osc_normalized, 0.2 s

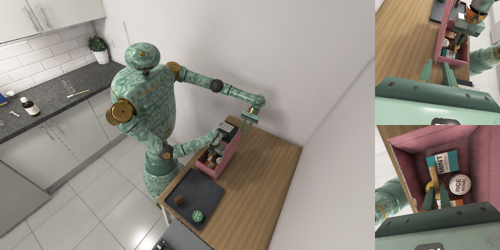R 461 44 56, 1 17 -99, 99 -15 -1, 13. L 584 209 188, -11 -69 -71, -99 14 1, 26. Base. Camera 633 -616 1003, -34 61 -71, 87 48 -1

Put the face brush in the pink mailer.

[0.004, -0.001, -0.051, 0.000, 0.000, 0.000, 0.85, 0.000, 0.000, 0.000, 0.000, 0.000, 0.000, 0.52, 0.000, 0.000, 0.000]
